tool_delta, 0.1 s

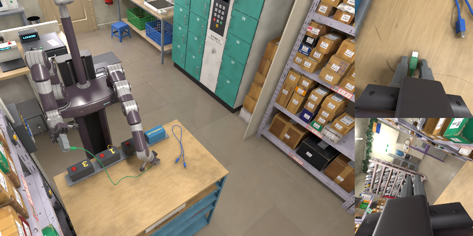R -467 900 692, 53 12 -84, -54 81 -23, 7. L -69 1336 946, 32 87 38, 75 1 -66, 28. Base. Camera 1358, 4 70 71, 100 -5 0

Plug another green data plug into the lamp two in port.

R500500500500500500493 L497500505500500500500
